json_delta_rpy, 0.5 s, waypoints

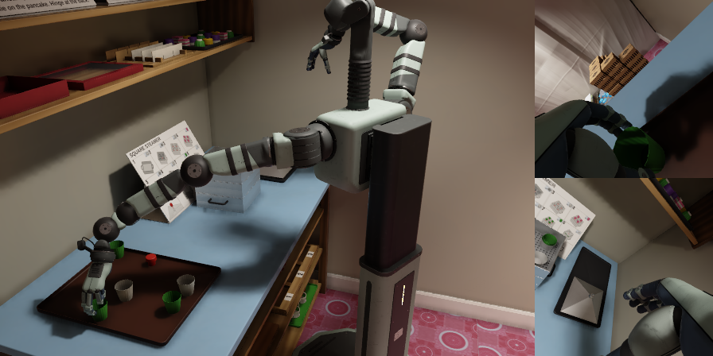R 401 -202 518, -1 0 -100, 100 0 -1, 81, tips 13 -10 103, 18 89 104, 3 90 105, -11 90 102. L 288 775 50, 0 0 -100, 66 -75 0, 45, tips 12 -10 105, 20 -68 105, 6 -68 105, -9 -34 55. Base. Camera -771 1059 863, 69 -59 -42, -66 -75 -3

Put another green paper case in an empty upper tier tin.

{"right": {"position": {"x": -0.1, "y": -0.3, "z": 0.0}, "rotation": {"roll": -0.2, "pitch": -0.5, "yaw": 0.0}}, "left": {"position": {"x": 8.5, "y": -20.7, "z": 60.0}, "rotation": {"roll": 0.3, "pitch": -0.2, "yaw": -8.1}, "grip": 0.33, "thumb": {"thumb_x": 0.5, "thumb_y": -6.6, "thumb_z": -0.2}, "index": {"index_x": -0.3, "index_y": 4.0, "index_z": -0.3}, "middle": {"middle_x": 0.0, "middle_y": 4.0, "middle_z": -0.4}, "ring": {"ring_x": 0.0, "ring_y": 0.0, "ring_z": -4.2}}, "base": {"forward": -0.2, "left": 0.0, "turn_left": 0.0}}
